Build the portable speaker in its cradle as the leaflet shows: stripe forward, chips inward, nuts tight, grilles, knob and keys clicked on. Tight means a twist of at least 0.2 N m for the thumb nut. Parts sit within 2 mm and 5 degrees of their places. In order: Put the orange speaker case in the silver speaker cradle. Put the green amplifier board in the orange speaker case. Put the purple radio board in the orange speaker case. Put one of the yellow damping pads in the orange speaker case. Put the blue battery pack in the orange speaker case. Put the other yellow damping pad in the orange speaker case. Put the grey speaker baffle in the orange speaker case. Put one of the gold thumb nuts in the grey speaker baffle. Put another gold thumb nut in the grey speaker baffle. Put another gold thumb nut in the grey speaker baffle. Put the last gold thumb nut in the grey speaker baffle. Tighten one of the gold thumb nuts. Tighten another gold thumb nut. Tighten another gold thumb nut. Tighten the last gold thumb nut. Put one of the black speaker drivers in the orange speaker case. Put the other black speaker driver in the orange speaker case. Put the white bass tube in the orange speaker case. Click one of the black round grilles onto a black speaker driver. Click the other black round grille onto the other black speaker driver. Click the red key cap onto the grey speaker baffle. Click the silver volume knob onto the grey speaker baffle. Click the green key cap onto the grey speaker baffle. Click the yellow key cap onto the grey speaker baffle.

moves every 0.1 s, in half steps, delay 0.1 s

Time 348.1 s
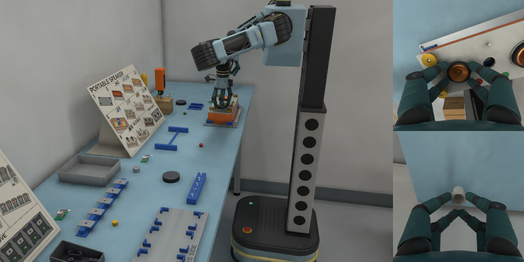C523 R550623778501599514400500507022t519481631i519519631m481506630r481494630e614528760 L529629639500600500550500587037t519527630i519473631m481473630r481527631e510560566

R473464362498468499500 L464470397500492500500
R471484354498466499500 L454484374500490500500
R471494350498464499500 L450492365500490500500
R470498351497464501500 L450498362500488500500
R470498351497464501500 L453500362498488499500
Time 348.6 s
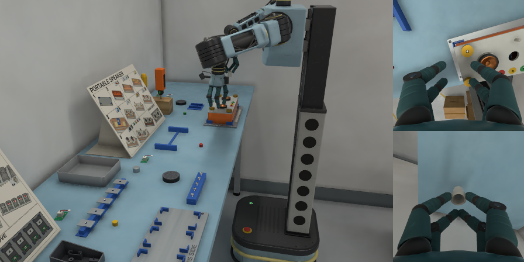C523 R545615752499599513401501485022t519481631i519519631m481506630r481494630e614528760 L522623620500600501545499589042t519529631i519471631m481471631r481529631e516554545

R469498353497464501500 L453500362498488499500
R470498351497464501500 L453500362497488501500
R470498351497466501500 L451500361497488501500
R470498351499466502500e399636474 L451500361497488501500
R469498353499464502500e388628458 L450500362498488499500
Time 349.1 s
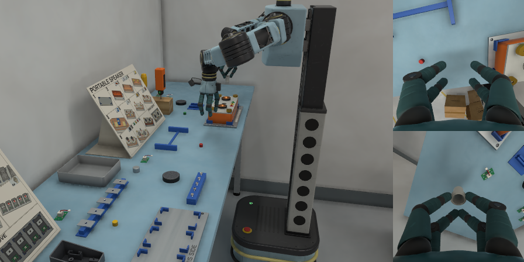C523 R538615719495599511409500459022t519481631i519519631m481506630r481494630e597555761 L511623590500600501537499593042t519529631i519470631m481471631r481529631e539546519

R469498353502464501500e378618443 L450498362500490500500
R470498351500464500500e374604426 L450498362499490502500
R470498351499464502500e367572418 L450498362499488502500
R470498351499464502500e362536419 L451498363499488502500
R470498351501464503500e357502416 L451498363497488501500
